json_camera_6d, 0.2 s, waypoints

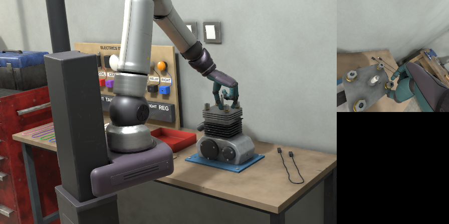R 205 -24 1670, 7 96 26, 99 -4 -12, 15, tips 15 26 124, 15 68 126, 6 43 74, -10 40 66, -21 39 59. Base. Camera 1451, -7 -96 -26
{"arm": {"position": [0.205, -0.024, 1.670], "rotation": [0.103, -0.268, 0.958, 0.992, -0.040, -0.117], "gripper": 0.015, "thumb": [0.015, 0.026, 0.124], "index": [0.015, 0.068, 0.126], "middle": [0.006, 0.043, 0.074], "ring": [-0.010, 0.040, 0.066], "little": [-0.021, 0.039, 0.059]}, "base": [0.000, 0.000, 0.000]}

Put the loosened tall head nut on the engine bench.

{"arm": {"position": [0.203, -0.024, 1.670], "rotation": [0.891, -0.179, 0.416, 0.447, 0.200, -0.872], "gripper": 0.013, "thumb": [0.015, 0.028, 0.124], "index": [0.015, 0.065, 0.126], "middle": [0.006, 0.043, 0.073], "ring": [-0.010, 0.040, 0.066], "little": [-0.021, 0.039, 0.059]}, "base": [0.000, 0.001, 0.000]}
